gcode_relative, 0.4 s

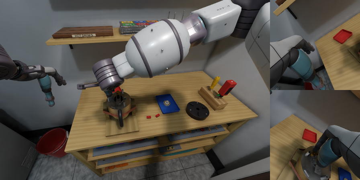R 626 43 210, 5 0 -100, 100 0 5, 5, tips 22 40 153, 24 75 155, 9 56 79. L 630 292 276, 0 0 -100, -100 0 0, 119, tips 22 14 152, 30 -130 154, 6 -130 154. Base. Head -10 42. Camera 203 -15 619, 73 -13 -67, -17 -99 0

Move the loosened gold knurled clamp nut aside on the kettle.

T1 G91 G1 X0.5 Y-0.5 Z-6.0 A0.0 B0.0 C0.0 S0.0
